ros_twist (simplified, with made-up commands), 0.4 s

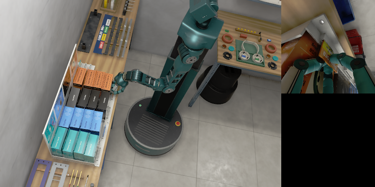R 286 -334 45, 41 -27 -87, 63 78 6, 1, tips 0 -7 152, 11 6 152, -7 4 152. Base. Camera 1152 7 1594, -52 -10 -85, -42 90 15

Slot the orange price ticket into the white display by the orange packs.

twist: {linear: {x: -0.001, y: 0.004, z: 0.005}, angular: {x: 0.00, y: 0.00, z: 0.00}}
gripper: {position: 0.007}
thumb: {thumb_x: 0.000, thumb_y: -0.016, thumb_z: 0.005}
index: {index_x: 0.018, index_y: 0.010, index_z: 0.006}
middle: {middle_x: -0.018, middle_y: 0.009, middle_z: 0.007}
cmd_vel: {linear: {x: 0.000, y: 0.000}, angular: {z: 0.000}}
